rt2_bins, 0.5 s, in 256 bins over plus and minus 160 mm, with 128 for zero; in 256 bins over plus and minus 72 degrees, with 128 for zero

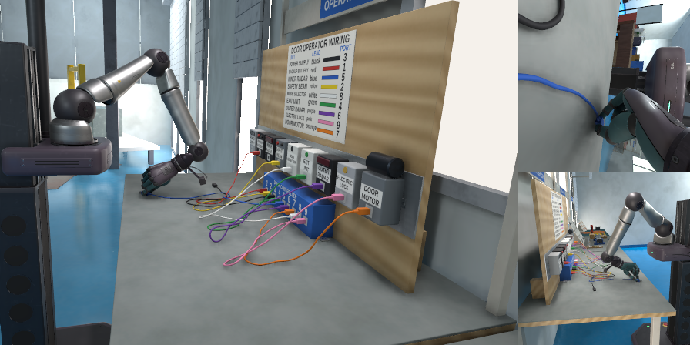R 272 131 14, -53 50 -68, -69 -73 0, 3, tips 15 34 124, 17 60 125, 6 44 72, -10 40 63, -21 40 57. Base. Camera 228 -1247 392, 32 93 -21, 95 -31 6

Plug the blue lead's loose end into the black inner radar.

0 128 128 128 128 128 128 255 128 128 128 128 128 128 128 128 124 128 128 124 128 129 126 128 128 128
